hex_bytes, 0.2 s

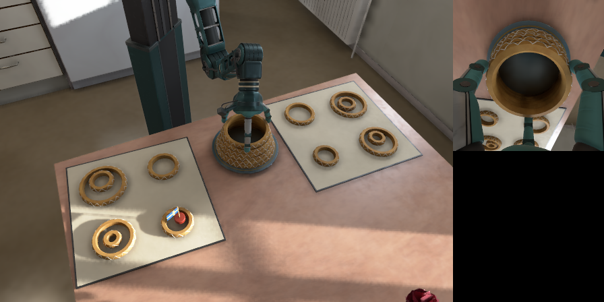R 67 848 782, 0 100 0, 1 0 100, 148, tips 0 -81 153, 71 41 152, -72 42 152. Base. Camera 948, 0 78 63, 100 0 0

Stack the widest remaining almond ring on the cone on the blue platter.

8008008008008008000008007E77FB8158128087DE8127F9800800800
